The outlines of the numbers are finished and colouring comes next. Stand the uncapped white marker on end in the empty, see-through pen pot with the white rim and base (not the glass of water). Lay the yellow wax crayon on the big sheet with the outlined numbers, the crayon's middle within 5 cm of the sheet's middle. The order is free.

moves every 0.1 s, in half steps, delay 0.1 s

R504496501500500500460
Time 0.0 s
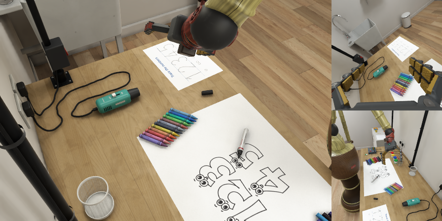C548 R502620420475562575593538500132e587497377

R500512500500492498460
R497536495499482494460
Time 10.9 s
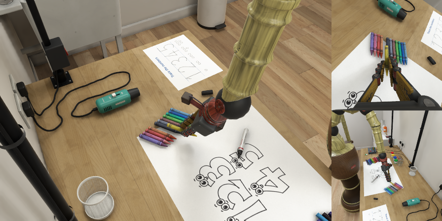C548 R510692402464585538545480587012e564533378

R530476476
R552472455
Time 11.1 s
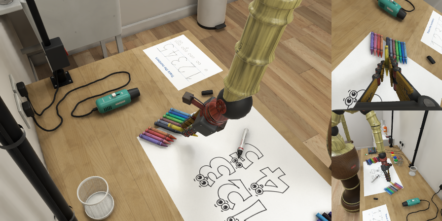C548 R511691401464585538545480587012e565532378

R568476438
R578484430
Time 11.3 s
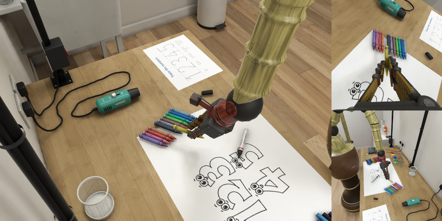C548 R517689396464585538545480587012e567529375

R578490430500502500500
R578498430500502500500
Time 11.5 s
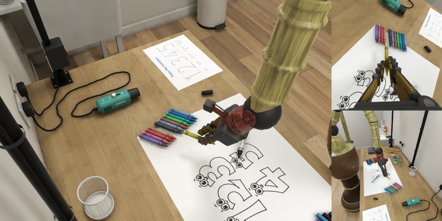C548 R525687389463585538545480587012e571526369

R578504430
R578510430
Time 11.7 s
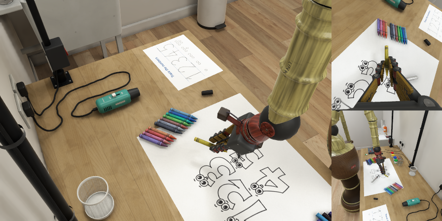C548 R533687382463584539545480587012e574525362

R578516432
R573526437
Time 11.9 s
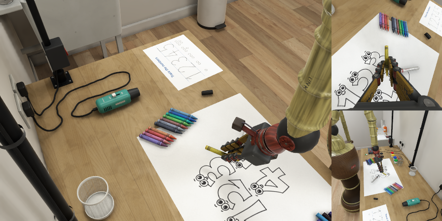C548 R540689374463584539546480587012e577526355

R565536444
R549540458
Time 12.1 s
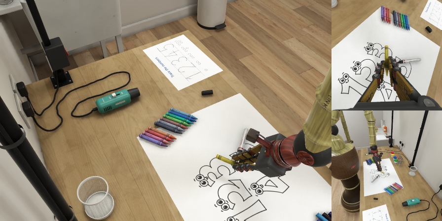C548 R548692368463584539546479587012e581528347

R531538473
R517532488
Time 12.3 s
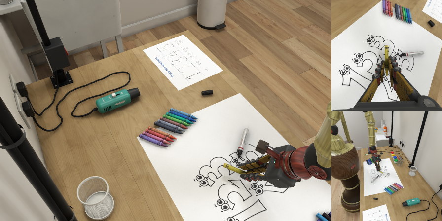C548 R552696364463584540546479587012e582532341

R507526496498500500514
R504514501
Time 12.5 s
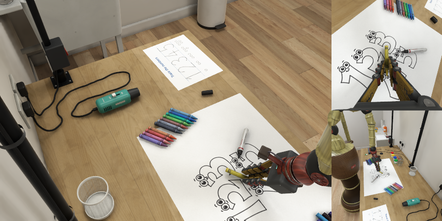C548 R553700363464584539546479587012e582536339

R502504500
hold
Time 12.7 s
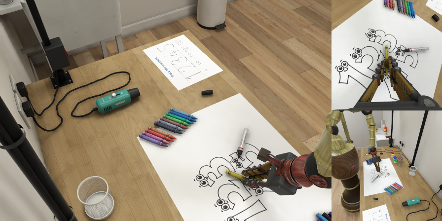C548 R553701363464585539546479587012e582538339

hold
hold
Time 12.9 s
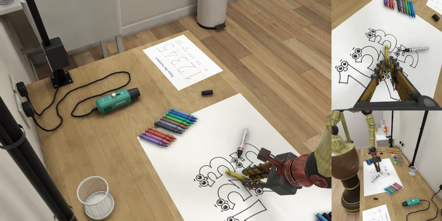C548 R553701363464585539546480587021e582538339

hold
hold
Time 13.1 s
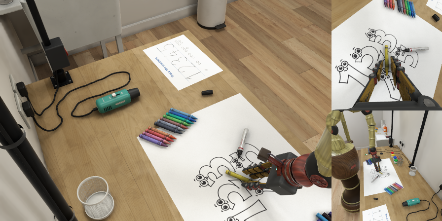C548 R553701363464585539546480587026e582538339

hold
hold
R502490500
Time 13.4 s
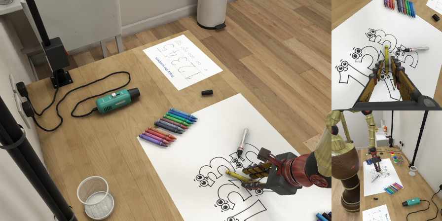C548 R553701363464585539546480587026e582538339

R502480500
R502464500
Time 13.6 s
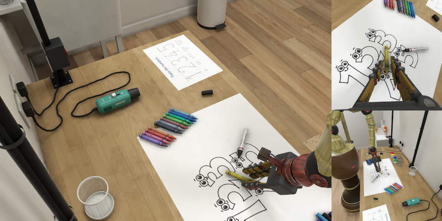C548 R553700363464585539546480587026e582538339

R503456505498502500504
R503456513486514497500
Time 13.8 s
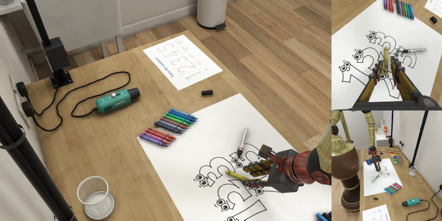C548 R553697363464585539545480587026e583535339

R506464526475528494500
R507470541465540492500
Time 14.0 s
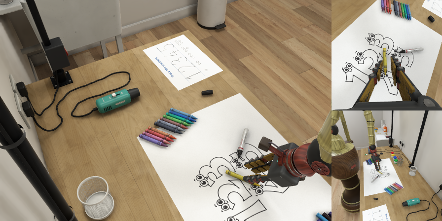C548 R554693364467587536550484585026e584529342

R508476551462546489500
R507480555460550488500
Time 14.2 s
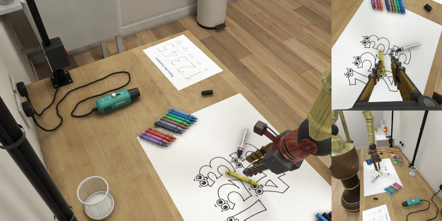C548 R554690368475592529562493578029e583524351

R507484555462550489500
R510488554462550489500
